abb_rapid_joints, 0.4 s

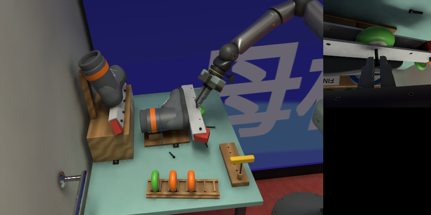R joints 84 68 73 114 108 -26 -1, 567 -184 145, 59 28 -76, -41 91 2, 9. Torso joints 582. Base. Camera 750 792 833, -2 -81 -58, -99 8 -7
MoveAbsJ [83.8,67.6,73.5,114.1,107.5,-25.8,-1.4], vmax, fine, tool0;
g_MoveTo 8.6;
Set_torso [582.3];
Set_base [0.0,0.0,0.0];

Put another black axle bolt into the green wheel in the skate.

MoveAbsJ [83.3,68.0,72.2,114.1,106.4,-24.8,-0.9], vmax, fine, tool0;
g_MoveTo 0.0;
Set_base [0.1,0.0,0.0];
